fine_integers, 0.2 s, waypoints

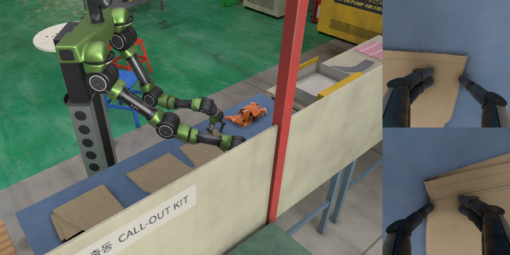R 761 -274 22, 0 0 -100, -87 -49 0, 45, tips 0 -32 146, 12 30 147, -12 30 147. L 598 84 18, 0 0 -100, 78 63 0, 46, tips 0 32 145, 12 -31 146, -12 -31 146. Base. Camera 606 -1665 1367, -7 80 -60, 100 6 -4
76057,-27392,2222,27113,-15817,-11,4511,0,-3186,14563,1151,3035,14668,-1152,3035,14668,59766,8411,1801,-13473,-28360,-33,4580,0,3195,14537,1152,-3095,14647,-1151,-3094,14643,0,0,0

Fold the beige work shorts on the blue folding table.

76113,-27340,1693,27107,-15816,-17,4567,0,-3223,14608,1151,3071,14674,-1152,3071,14674,59668,8414,1296,-13468,-28359,-75,4594,0,3223,14541,1152,-3122,14681,-1151,-3122,14681,-1,-8,-2
